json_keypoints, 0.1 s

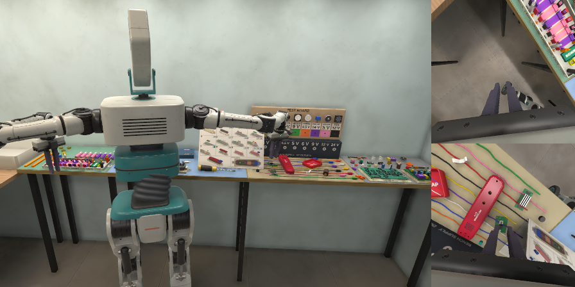R 256 -737 66, 11 4 -99, -19 98 1, 23. L 229 449 100, 0 0 -100, 71 -70 0, 18. Base. Camera -1123 -14 712, 91 -23 -35, -24 -97 2
{"right": {"points": [241.8, -741.5, 184.7, 259.7, -758.5, 65.3, 251.4, -716.0, 65.9]}, "left": {"points": [229.1, 448.9, 219.6, 242.6, 435.3, 99.6, 215.6, 462.2, 99.6]}, "base": [0.0, 0.0, 0.000]}

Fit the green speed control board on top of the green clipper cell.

{"right": {"points": [248.2, -744.4, 171.7, 266.5, -762.4, 52.5, 258.0, -719.9, 52.7]}, "left": {"points": [229.0, 448.8, 219.6, 242.6, 435.3, 99.7, 215.6, 462.1, 99.6]}}
